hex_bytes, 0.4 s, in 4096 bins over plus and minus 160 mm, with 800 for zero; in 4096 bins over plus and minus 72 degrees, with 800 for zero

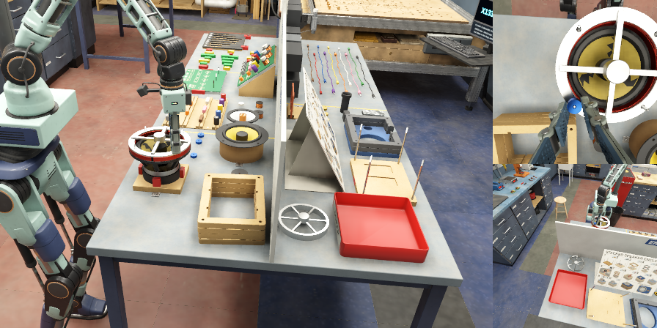R -180 660 1166, 1 100 1, -24 0 97, 24. Base. Camera 831, 2 53 85, 100 -4 0

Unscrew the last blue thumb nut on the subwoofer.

8147F47F57FD8034ADDD3800800800
